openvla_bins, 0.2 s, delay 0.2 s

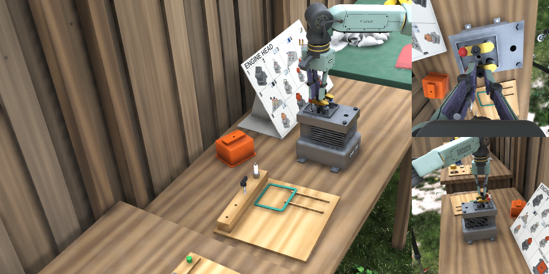R 348 -137 1655, 11 82 56, 70 33 -63, 14. Base. Camera 1088, -11 -82 -56

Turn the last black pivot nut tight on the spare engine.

128 128 129 138 201 178 0 128 128 128
